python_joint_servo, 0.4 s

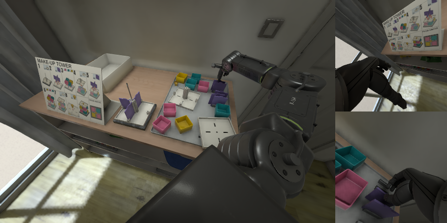R joints 112 92 -120 72 60 -53 53, 423 -730 104, 4 -6 -100, 51 -86 7, 14, tips 13 26 104, 20 53 105, 5 53 105, -8 34 56, -18 33 50. L joints -24 127 30 118 89 -50 57, 504 263 248, 0 0 -100, -100 0 0, 81, tips 13 10 103, 18 -89 104, 3 -90 105, -11 -90 102, -24 -88 86. Torso joints 699. Base. Head -38 49. Camera 114 -49 526, 52 -40 -76, -61 -79 0
right.servo_j([1.955, 1.597, -2.089, 1.254, 1.053, -0.926, 0.919])
right.gripper.move(0.014)
right.move_thumb(0.013, 0.026, 0.104)
right.move_index(0.020, 0.053, 0.105)
right.move_middle(0.005, 0.053, 0.105)
right.move_ring(-0.008, 0.034, 0.056)
right.move_little(-0.018, 0.033, 0.050)
left.servo_j([-0.427, 2.218, 0.516, 2.062, 1.547, -0.872, 0.988])
left.gripper.move(0.081)
left.move_thumb(0.013, 0.010, 0.103)
left.move_index(0.018, -0.089, 0.104)
left.move_middle(0.003, -0.090, 0.105)
left.move_ring(-0.011, -0.090, 0.102)
left.move_little(-0.024, -0.088, 0.086)
torso.move(0.699)
base.move(0.000, 0.000, 0.000)
head.move(-0.662, 0.854)

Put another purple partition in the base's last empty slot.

right.servo_j([1.925, 1.578, -2.110, 1.224, 1.090, -0.890, 0.919])
right.gripper.move(0.015)
right.move_index(0.020, 0.054, 0.105)
right.move_little(-0.018, 0.033, 0.049)
head.move(-0.660, 0.853)
